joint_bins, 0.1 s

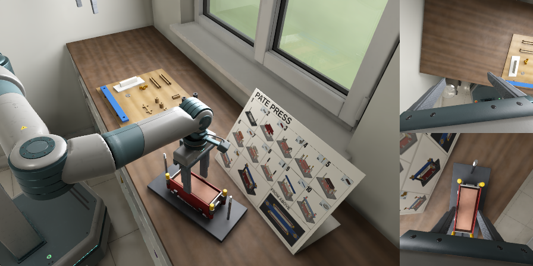R joints 85 103 -90 93 -89 86 -101, 331 -758 96, 0 0 -100, -100 -2 0, 66. L joints 109 37 -94 81 104 -99 45, 676 256 292, 0 0 -100, 0 -100 0, 128. Torso joints 660. Base. Camera -72 -1119 795, 56 48 -68, 65 -76 0

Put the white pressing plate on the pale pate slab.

129 125 134 134 128 134 130 131 128 128 128 128 128 128 128 255 128 128 128 128
